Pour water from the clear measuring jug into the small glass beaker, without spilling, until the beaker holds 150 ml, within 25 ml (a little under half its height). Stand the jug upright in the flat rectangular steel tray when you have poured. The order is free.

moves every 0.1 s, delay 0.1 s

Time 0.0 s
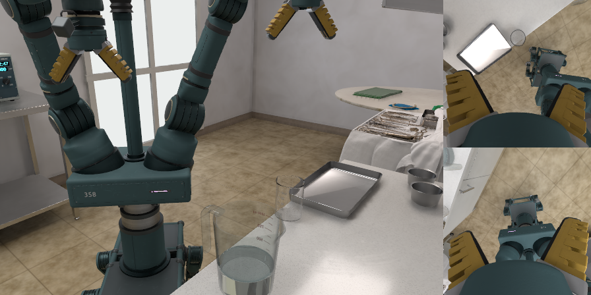C520 R435527414500600500400500490087e377486474 L540508440500600500400500491087e502486510

hold
L497502497
L492506491500501500500
L485512483500502500500
L478518475500504500500
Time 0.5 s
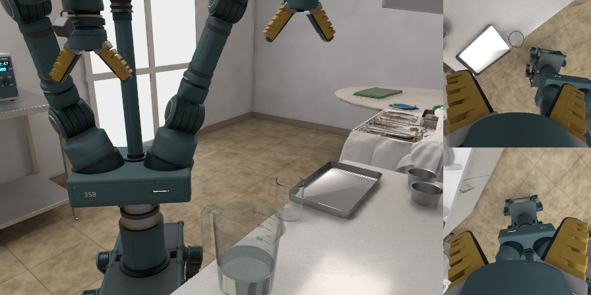C520 R435527414500600500400500490087e377486474 L535512434500600500400500493087e502486509

L472524468500506500500
L467529462500508500500
L465532460500510500500
L464534459500512500500
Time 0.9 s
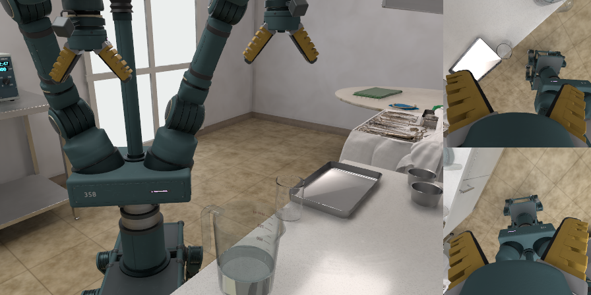C520 R435527414500600500400500490087e377486474 L523523420500600500400500504087e502488501

L464534460499513500500
L465536462499515500500
L467538463500517500500
L468540464500519500500
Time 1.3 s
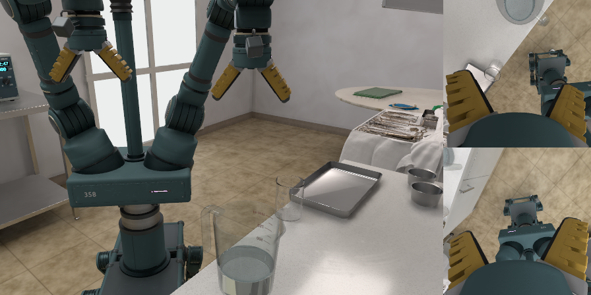C520 R435527414500600500400500490087e377486474 L506541401500600501404500529087e501491487

L470543466499520500500
L472546469499521500500
L478545475500518500500
L485543482500514500500
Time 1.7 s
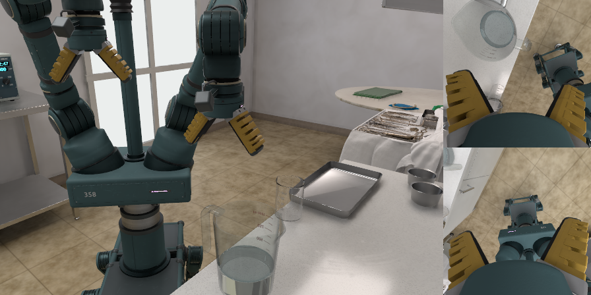C520 R435527414500600500400500490087e377486474 L496558390501600501415500553087e499498473

L491535489499509501500
L496524496499505501500
L499513499
L501505500
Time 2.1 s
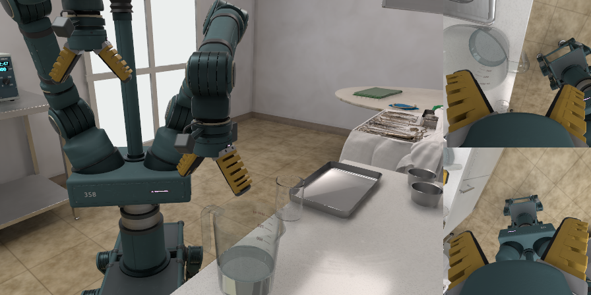C520 R435527414500600500400500490087e377486474 L493570387500600500420500560087e500501469

hold
hold
L500501500
L499506500
L499513500
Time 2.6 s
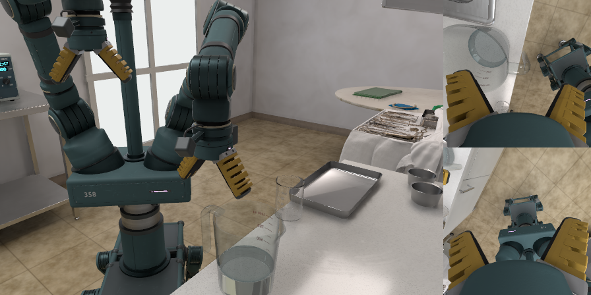C520 R435527414500600500400500490087e377486474 L493571387500600500420500560087e500501469

L500521500
L500528500
L500531500
L500529500500500500483
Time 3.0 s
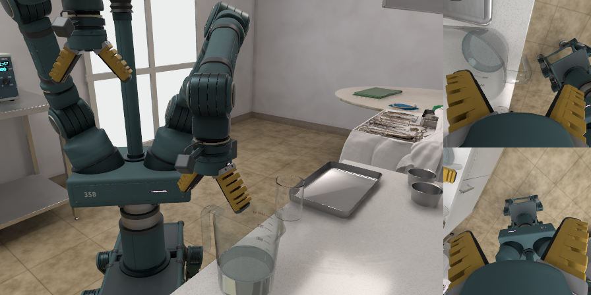C520 R435527414500600500400500490087e377486474 L493582387500600500420500560087e501504466

L500523500
L500515500
L500507500
hold
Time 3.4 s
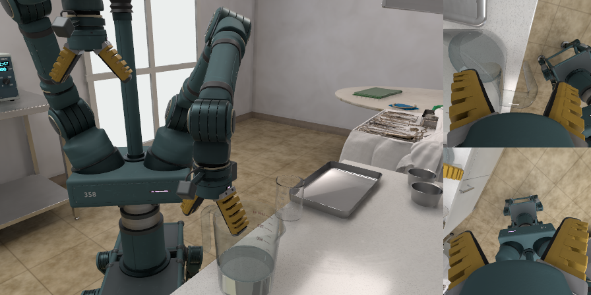C520 R435527414500600500400500490087e377486474 L493589387500600500420500560071e501506464

L500500500
L500500500500500500460
L500500500500500500460
L500500500500500500460
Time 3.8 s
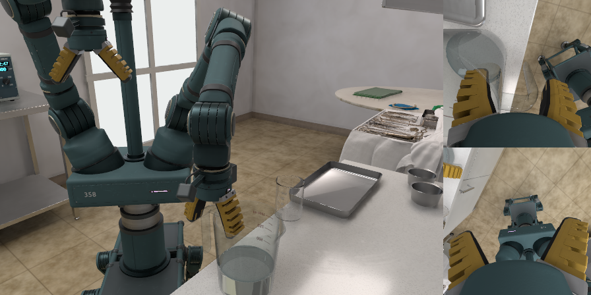C520 R435527414500600500400500490087e377486474 L493589387500600500420500560046e501506464

L500500500500500500490
L500500500500500500490
L500500500500500500490
hold
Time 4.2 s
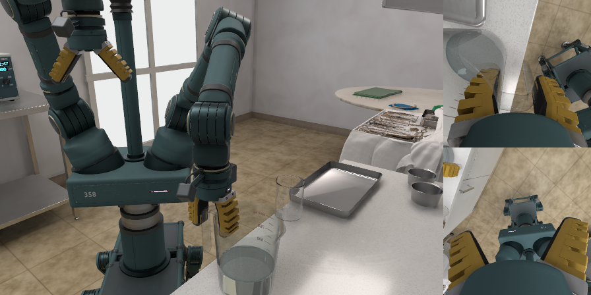C520 R435527414500600500400500490087e377486474 L493589387500600499420500560045e501506464

hold
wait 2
L500494500
L500488501500499500500
L499481502499497499500
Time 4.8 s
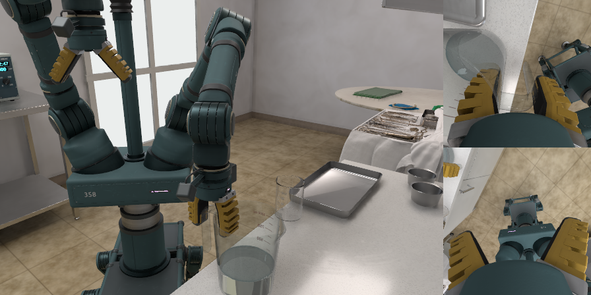C520 R435527414500600500400500490087e377486474 L493588387499600500420499560045e501505464

L498477504499494499500
L496476507499489499500
L495480510499486499500
L495485513499483499500
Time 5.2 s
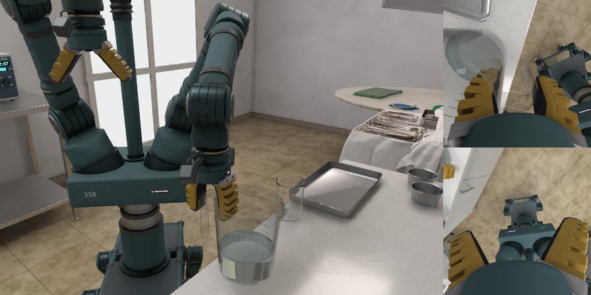C520 R435527414500600500400500490087e377486474 L492579390499600500412499547045e500501469

L495489515500483500500
L497490516501483503500
L498490516501483506500
L500490516501484508500
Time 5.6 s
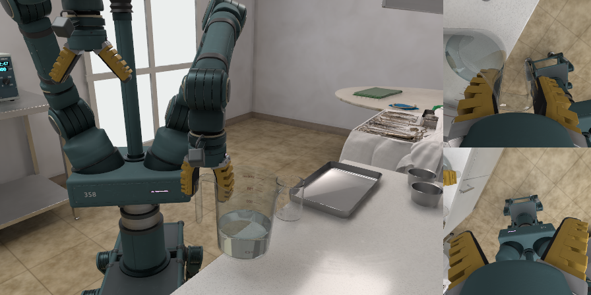C520 R435527414500600500400500490087e377486474 L490575397493600501403493522045e500497475

L501490516501485509500
L503490516501486510500
L504491516501486511500
L506491516500487512500
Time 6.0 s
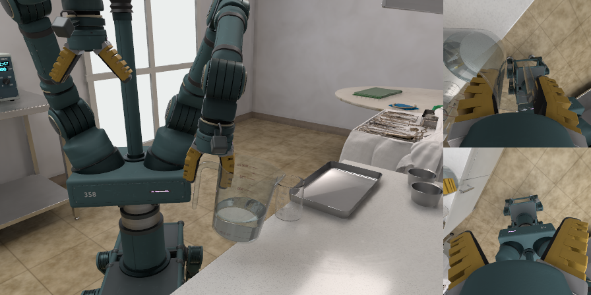C520 R435527414500600500400500490087e377486474 L491571403476597499403476500045e503494483

L507491518499487512500
L509491518499488512500
L510492518498488513500
L512493519497488513500
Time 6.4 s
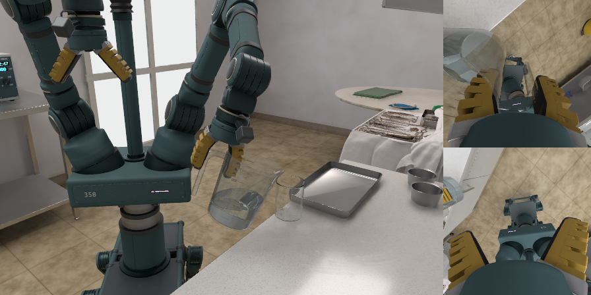C520 R435527414500600500400500490087e377486474 L494568410460591493410459485045e505491493

L513493520497489513500
L514494519497490512500
L515496516497491511500
L515498514497493509500
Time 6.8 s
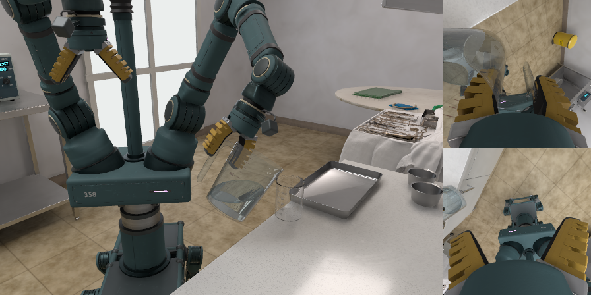C520 R435527414500600500400500490087e377486474 L500566418444581480424441474045e506490502

L514499512497495507500
L511500509498497505500
L509500505499499504500
L505500502
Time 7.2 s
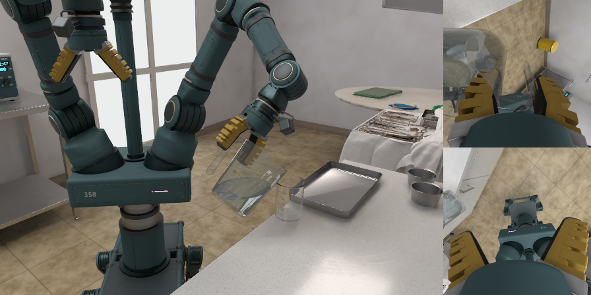C520 R435527414500600500400500490087e377486474 L505566423438573472433432471045e507490504

L502499501
hold
hold
hold
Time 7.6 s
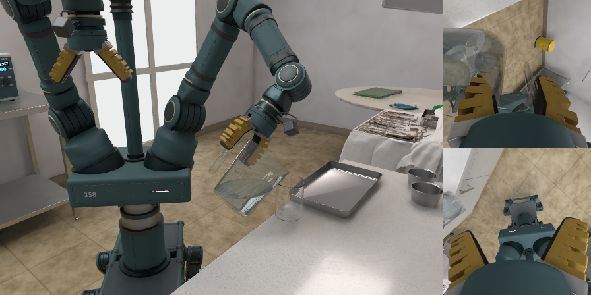C520 R435527414500600500400500490087e377486474 L506567423437572473433431472045e507490504

hold
hold
hold
L503497501499500503500
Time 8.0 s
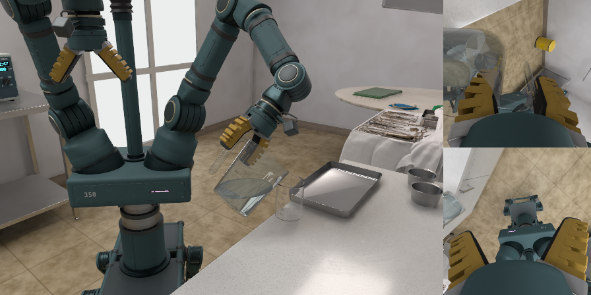C520 R435527414500600500400500490087e377486474 L506567423437572473433431472045e507490504

L505494502497500507500
L508491504496500510500
L510489505495500511500
L511489504495500512500
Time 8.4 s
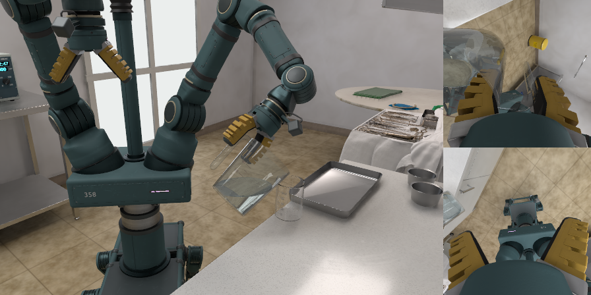C520 R435527414500600500400500490087e377486474 L508564424429563469442422475045e509491504

L510490504495500511500
L508492504496500509500
L506493503498500506500
L504495502499500504500
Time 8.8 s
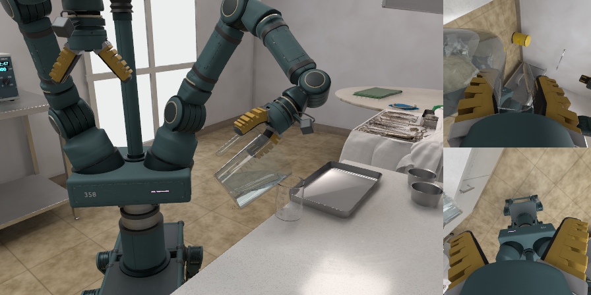C520 R435527414500600500400500490087e377486474 L513560426420549465455413481045e512492503

L502497501499500502500
L501498501499500502500
L501497501499500502500
L502497501499500502500
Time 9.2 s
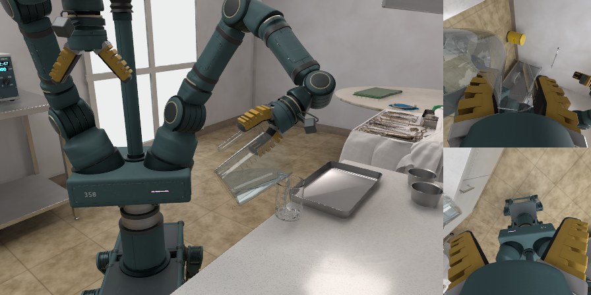C520 R435527414500600500400500490087e377486474 L513559426418546465458411482045e512493503

L502497501
L502498501500500502500
L502498501499500502500
L502498501499500502500
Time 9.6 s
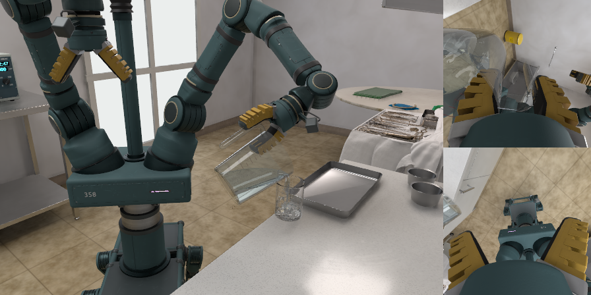C520 R435527414500600500400500490087e377486474 L514559426417543464460410483045e513493502

L502497501499500502500
L501497501
L501497501499500502500
L502497501
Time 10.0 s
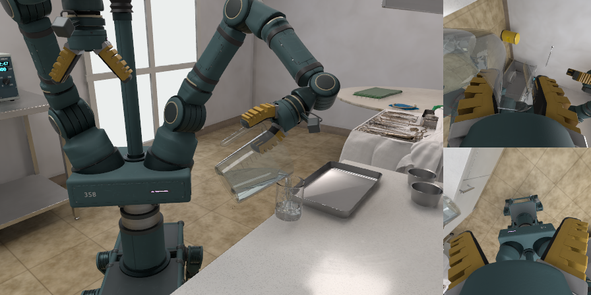C520 R435527414500600500400500490087e377486474 L515558427416541464463409484045e513493502

L502498501499500502500
L502498501499500502500
L502498501
L502497501500500502500
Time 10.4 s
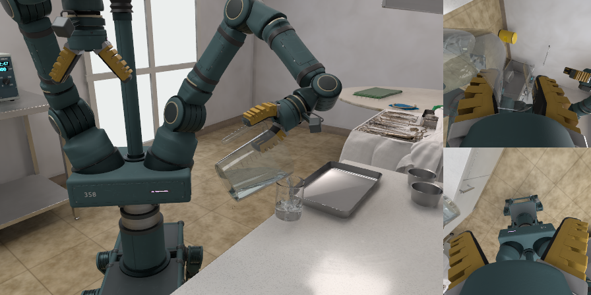C520 R435527414500600500400500490087e377486474 L516557427415538463465408485045e514494502

L502497501499500502500
L502498501499500502500
L502498501499500502500
L502498501499500502500
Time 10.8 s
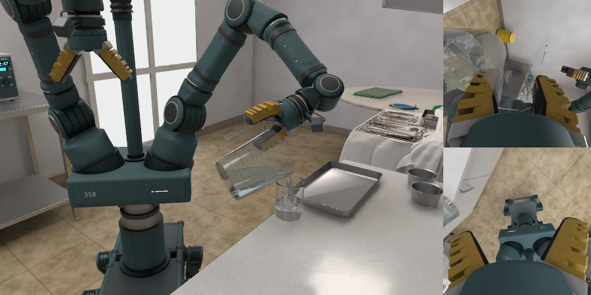C520 R435527414500600500400500490087e377486474 L517557427414536463467407486045e514494502

hold
L498501500501500499500
L494504498502500495500
L490507496504500491500
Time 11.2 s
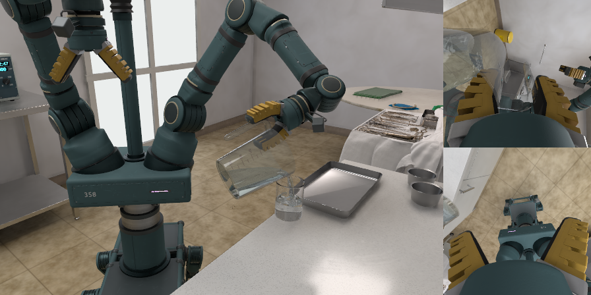C520 R435527414500600500400500490087e377486474 L516557427415536463466407486045e514494502

L487510495505500488500
L486511495505500487500
L488511495505500487500
L490509496505500488500
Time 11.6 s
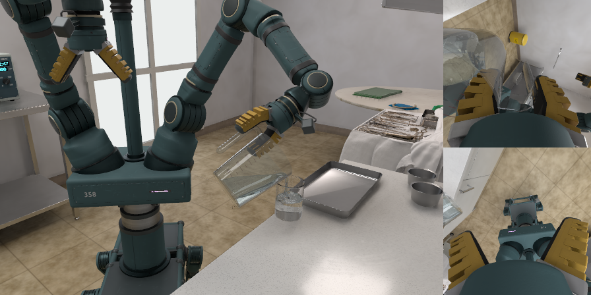C520 R435527414500600500400500490087e377486474 L511562425423554466451416479045e510491503

L492507497504500490500
L494504498503500493500
L497502499502500496500
hold
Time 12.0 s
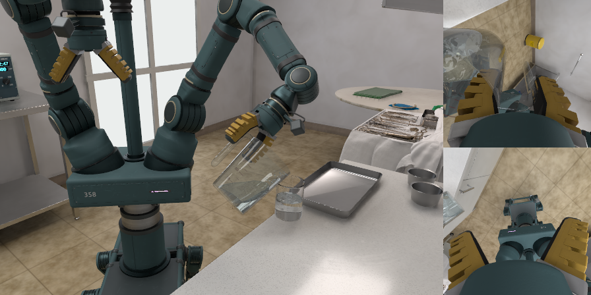C520 R435527414500600500400500490087e377486474 L508565424431565470440424475045e509490504

hold
L500499500
hold
hold
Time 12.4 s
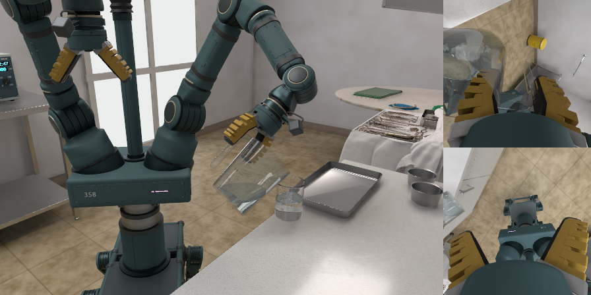C520 R435527414500600500400500490087e377486474 L508565424431566470439425474045e509490504

L500499500500500499500
hold
hold
L495499503501500499500
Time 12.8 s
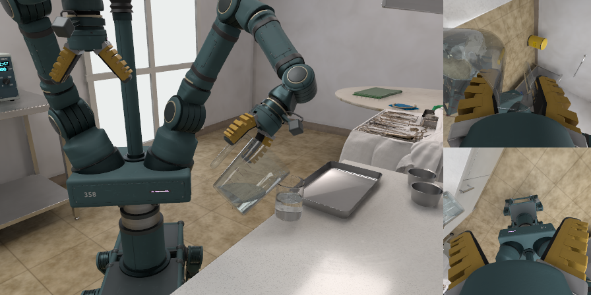C520 R435527414500600500400500490087e377486474 L508565424431566470439425474045e508490504

L490499508501500498500
L486498515502500495500
L484497521503500492500
L487498529504500489500
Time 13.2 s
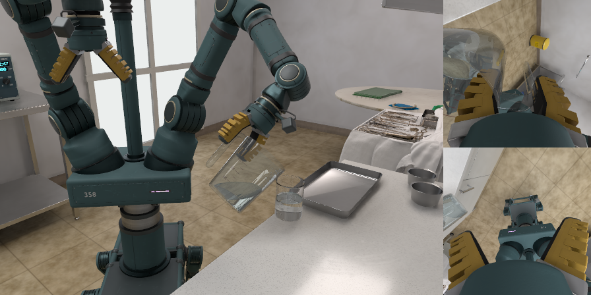C520 R435527414500600500400500490087e377486474 L503565428435571472435429472045e504487510

L492499535505500487500
L502501539507500485500
L511502539507500484500
L521504538507500484500
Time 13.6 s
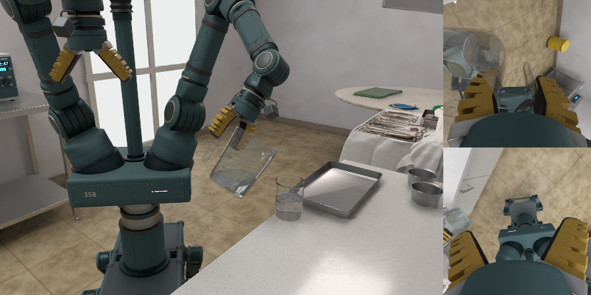C520 R435527414500600500400500490087e377486474 L502565445453586479421449466045e496484524

L529506536507500484500
L536507532507500484500
L541508528507500484500
L546508523507501485500
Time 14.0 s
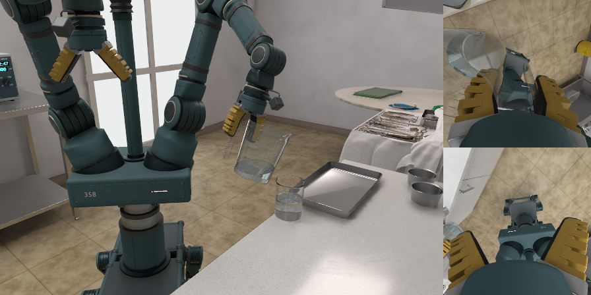C520 R435527414500600500400500490087e377486474 L514568458472595487413469463045e491483531

L548508519506501486500
L549508514506500487500
L550508510505499489500
L552508506504500490500
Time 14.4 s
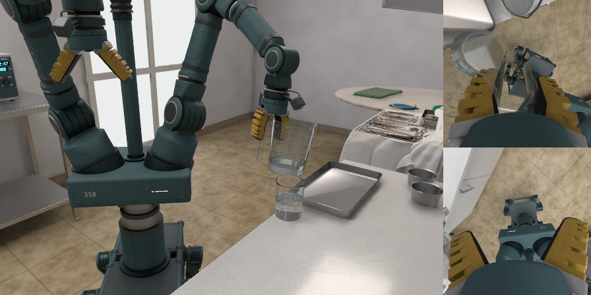C520 R435527414500600500400500490087e377486474 L534572465491599495408490461045e494484527

L553507503503500492500
L550506500503500495500
L545506497502500497500
L536506495
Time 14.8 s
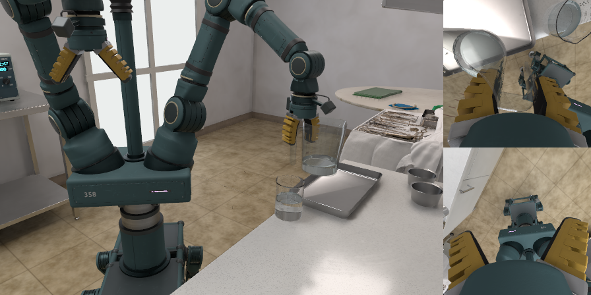C520 R435527414500600500400500490087e377486474 L557575466499600499408499461045e503486518

L529505494
L519505496
L511505497
L505503499
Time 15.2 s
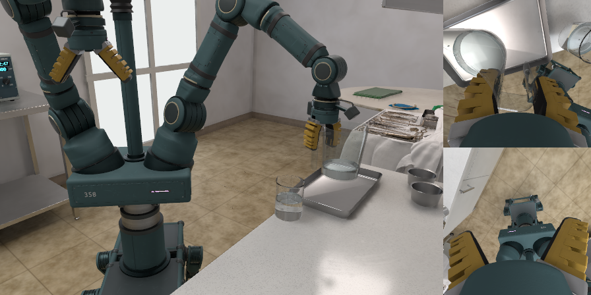C520 R435527414500600500400500490087e377486474 L566578464500600499408499461045e509489512

hold
L500499500
hold
hold
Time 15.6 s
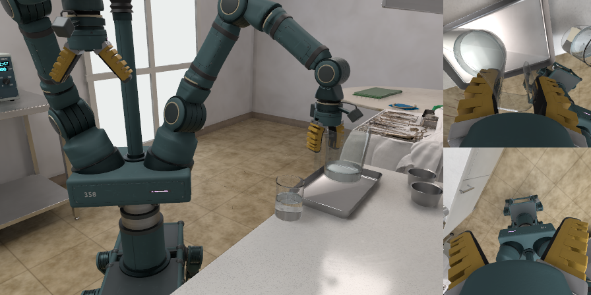C520 R435527414500600500400500490087e377486474 L567578464500600499408500461045e509490512

L500503500500500498500
L500507500
L500511500
L500514500
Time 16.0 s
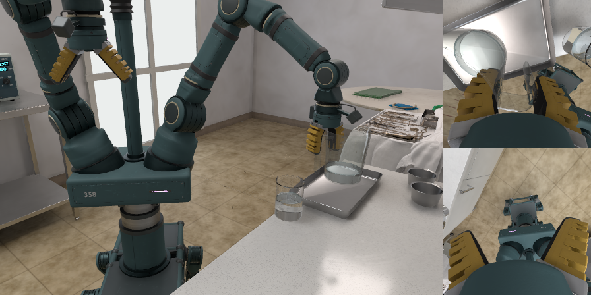C520 R435527414500600500400500490087e377486474 L567581464501600499408500461045e510490511

L500516500
L500514501
L500510501501500499500
L500507500
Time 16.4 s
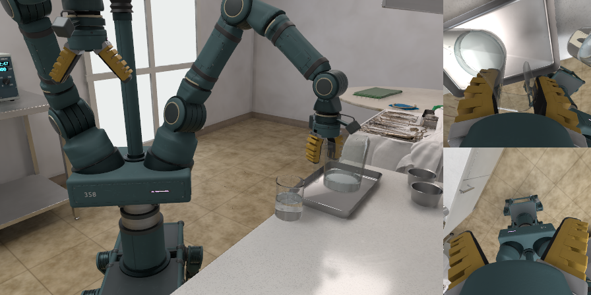C520 R435527414500600500400500490087e377486474 L567587464501600499408500461045e512492509

L500504500
hold
hold
L500499500
